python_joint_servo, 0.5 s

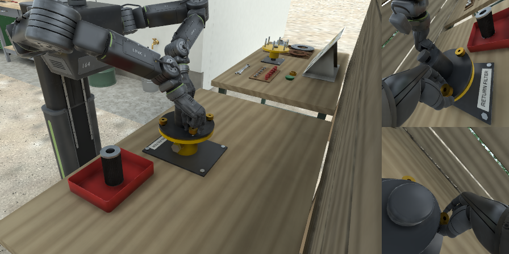R joints 110 23 -125 101 62 -49 85, 565 -51 139, -1 -1 -100, 99 16 -1, 16, tips 13 19 104, 12 60 105, 6 36 54, -8 34 49, -18 34 44. L joints 106 41 -119 126 56 -46 61, 447 63 136, -2 2 -100, -77 63 2, 15, tips 12 -22 104, 13 -62 106, 6 -37 55, -8 -34 49, -18 -33 44. Torso joints 758. Base. Camera 906 -682 572, -42 75 -51, 86 51 4
right.servo_j([1.924, 0.403, -2.188, 1.770, 1.086, -0.858, 1.477])
right.gripper.move(0.016)
right.move_thumb(0.013, 0.019, 0.104)
right.move_index(0.012, 0.060, 0.105)
right.move_middle(0.006, 0.036, 0.054)
right.move_ring(-0.008, 0.034, 0.049)
right.move_little(-0.018, 0.034, 0.044)
left.servo_j([1.851, 0.722, -2.071, 2.197, 0.979, -0.798, 1.064])
left.gripper.move(0.015)
left.move_thumb(0.012, -0.022, 0.104)
left.move_index(0.013, -0.062, 0.106)
left.move_middle(0.006, -0.037, 0.055)
left.move_ring(-0.008, -0.034, 0.049)
left.move_little(-0.018, -0.033, 0.044)
torso.move(0.758)
base.move(0.000, 0.000, 0.000)

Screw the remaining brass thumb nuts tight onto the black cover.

right.servo_j([1.689, 0.574, -1.903, 1.536, 1.876, -0.684, -0.317])
right.gripper.move(0.019)
right.move_thumb(0.012, 0.018, 0.104)
right.move_index(0.012, 0.061, 0.105)
right.move_middle(0.005, 0.036, 0.061)
right.move_ring(-0.008, 0.033, 0.053)
right.move_little(-0.018, 0.033, 0.048)
left.servo_j([1.879, 0.405, -2.058, 2.176, 1.019, -1.443, 2.167])
left.gripper.move(0.019)
left.move_thumb(0.013, -0.017, 0.105)
left.move_index(0.012, -0.062, 0.105)
left.move_middle(0.005, -0.037, 0.061)
left.move_ring(-0.008, -0.035, 0.053)
left.move_little(-0.018, -0.033, 0.048)
torso.move(0.757)
